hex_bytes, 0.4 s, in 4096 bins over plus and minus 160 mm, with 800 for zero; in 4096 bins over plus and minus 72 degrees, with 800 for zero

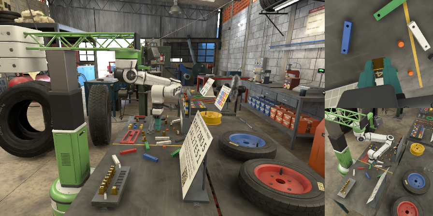R -23 414 1130, 1 100 0, 20 0 98, 17. Base. Camera 588, 0 25 97, 100 -1 0

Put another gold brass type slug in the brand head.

88226D875801806A48FED800800800
